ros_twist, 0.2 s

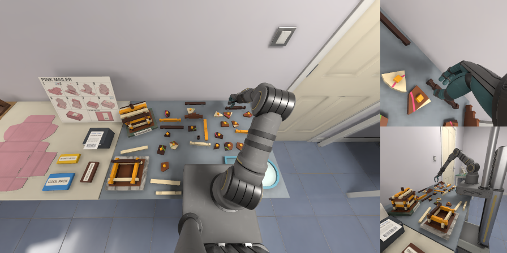R 595 -121 88, 0 1 -100, 100 3 0, 22, tips 12 22 105, 18 57 106, 3 57 105. Base. Head 0 58. Camera 9 158 745, 53 0 -85, 0 -100 0

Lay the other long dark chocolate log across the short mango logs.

twist: {linear: {x: 0.100, y: -0.161, z: -0.037}, angular: {x: -0.03, y: 0.02, z: 0.01}}
gripper: {position: 0.022}
thumb: {thumb_x: 0.000, thumb_y: 0.000, thumb_z: 0.000}
index: {index_x: 0.000, index_y: 0.000, index_z: 0.000}
middle: {middle_x: 0.000, middle_y: 0.000, middle_z: 0.000}
cmd_vel: {linear: {x: 0.000, y: 0.000}, angular: {z: 0.00}}
head: {pan: 0.00, tilt: 0.00}
